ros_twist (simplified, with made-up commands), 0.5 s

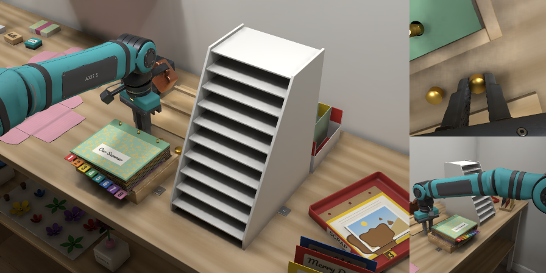R 916 -37 19, 0 0 -100, 33 94 0, 19. Base. Camera -3 -709 884, 69 37 -62, 46 -89 -2

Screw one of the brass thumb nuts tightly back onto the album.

twist: {linear: {x: -0.011, y: 0.001, z: 0.132}, angular: {x: 0.00, y: 0.01, z: 0.62}}
gripper: {position: 0.000}
cmd_vel: {linear: {x: 0.000, y: 0.000}, angular: {z: 0.000}}
